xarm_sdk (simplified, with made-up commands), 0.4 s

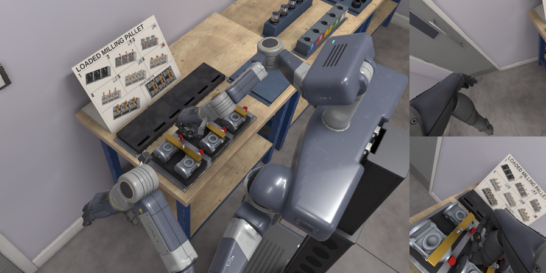R 473 -1 109, 0 -1 -100, 99 12 0, 13, tips 17 22 106, 19 58 108, 6 44 64, -10 42 58, -22 41 53. L 403 439 271, -13 7 -99, -93 -35 10, 96, tips 15 12 123, 21 -106 124, 4 -106 125, -13 -107 122, -28 -104 102. Base. Camera -4 662 1215, 31 -50 -81, -83 -56 3
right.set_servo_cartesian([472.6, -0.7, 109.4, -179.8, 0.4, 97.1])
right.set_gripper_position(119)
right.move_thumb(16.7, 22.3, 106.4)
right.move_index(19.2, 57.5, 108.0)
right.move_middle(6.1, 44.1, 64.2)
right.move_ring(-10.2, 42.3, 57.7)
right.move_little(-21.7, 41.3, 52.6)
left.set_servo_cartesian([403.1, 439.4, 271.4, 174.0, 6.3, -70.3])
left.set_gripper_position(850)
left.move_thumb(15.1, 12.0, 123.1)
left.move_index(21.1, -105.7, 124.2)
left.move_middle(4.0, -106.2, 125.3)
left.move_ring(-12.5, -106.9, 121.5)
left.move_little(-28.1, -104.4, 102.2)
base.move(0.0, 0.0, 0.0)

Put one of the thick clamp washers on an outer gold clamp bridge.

right.set_servo_cartesian([472.1, 35.8, 95.8, -180.1, 0.0, 99.4])
right.set_gripper_position(0)
right.move_thumb(16.6, 24.1, 105.4)
right.move_index(19.9, 52.6, 105.3)
right.move_middle(6.0, 44.1, 64.1)
right.move_ring(-10.5, 41.7, 57.2)
right.move_little(-21.1, 40.4, 53.3)
left.set_servo_cartesian([403.0, 439.5, 271.1, 174.0, 6.3, -70.3])
base.move(0.1, 0.1, 0.0)
